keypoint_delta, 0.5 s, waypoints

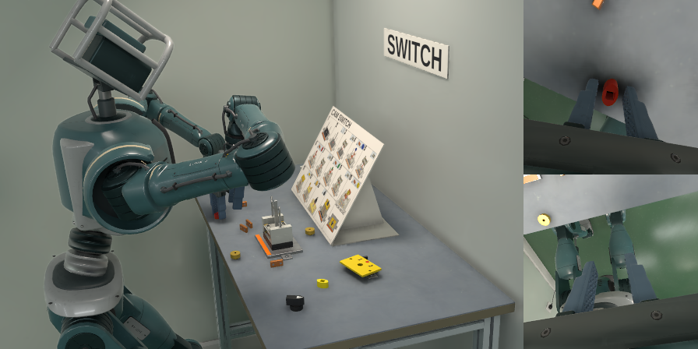R -98 563 1355, -16 99 -5, 25 -1 -97, 33. L -179 770 1767, 0 100 1, 53 1 -85, 31. Base. Camera 1586, -2 35 94, 100 7 0

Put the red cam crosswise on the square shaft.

L500500500484500526516500474 B500500500
